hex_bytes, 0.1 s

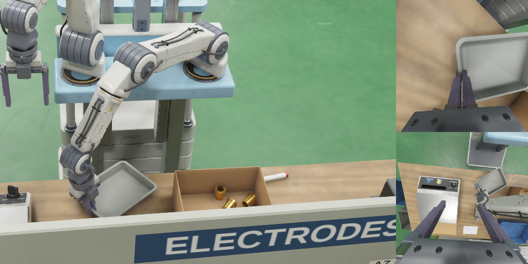R -318 1077 1271, 0 100 0, 98 0 18, 80. L -164 1469 1268, 13 98 14, 66 -20 73, 2. Camera 1485, 7 67 74, 100 -10 0

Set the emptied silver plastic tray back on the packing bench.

8008008008008008000007FE7FC8057FC7EE7FFB1F
